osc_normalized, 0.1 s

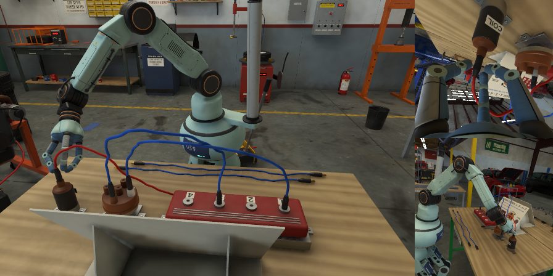R 598 -101 153, 59 50 -63, -55 82 13, 19, tips 0 -33 146, 9 5 147, -9 5 147. Base. Camera 900 594 555, -76 -48 -44, -53 85 -1

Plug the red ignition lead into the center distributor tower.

[-0.085, -0.009, 0.006, 0.030, 0.059, -0.036, 0.72, 0.000, 0.000, 0.000, 0.000, 0.000, 0.000, 0.000, 0.000, 0.000, 0.000, 0.000, 0.000]
